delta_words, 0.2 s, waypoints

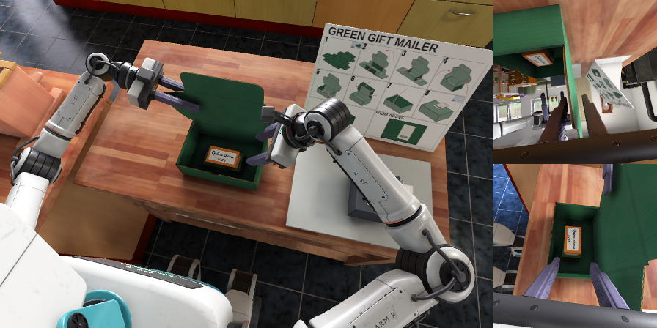R -6 618 299, -48 85 21, 34 -4 94, 62. L -167 593 435, 92 31 -24, 25 1 97, 30. Base. Camera 1614, -5 92 38, 100 5 0

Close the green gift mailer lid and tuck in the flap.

R right 34 up 8 near 7 tipaway 3 cw 1 tipleft 8 close 3 L left 1 away 1 tipaway 0 close 30 B499500500
